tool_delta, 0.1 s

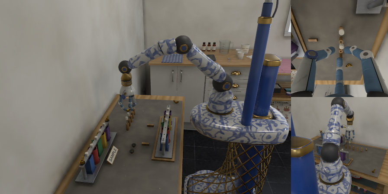R -124 660 1185, 1 100 0, -77 0 64, 27, tips 0 -21 147, 18 11 147, -19 11 147. Base. Camera 1681, -2 45 89, 100 4 0

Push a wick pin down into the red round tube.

R502509501499501500501t500500500i500500500m500500500
